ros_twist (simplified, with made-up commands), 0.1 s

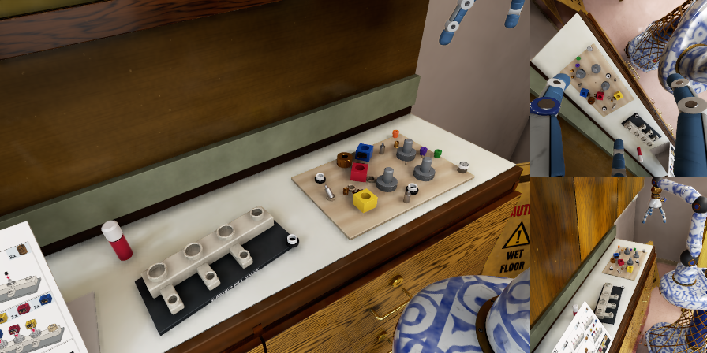R 247 -284 389, 0 0 -100, 0 100 0, 142, tips 0 -82 147, 71 41 147, -71 41 147. Base. Camera 198 358 562, 53 -58 -62, -78 -61 -9

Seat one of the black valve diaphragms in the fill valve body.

twist: {linear: {x: 0.010, y: 0.000, z: -0.021}, angular: {x: 0.00, y: 0.00, z: 0.00}}
gripper: {position: 0.127}
thumb: {thumb_x: 0.000, thumb_y: 0.040, thumb_z: 0.001}
index: {index_x: -0.030, index_y: -0.018, index_z: 0.001}
middle: {middle_x: 0.030, middle_y: -0.018, middle_z: 0.001}
cmd_vel: {linear: {x: 0.000, y: 0.000}, angular: {z: 0.00}}
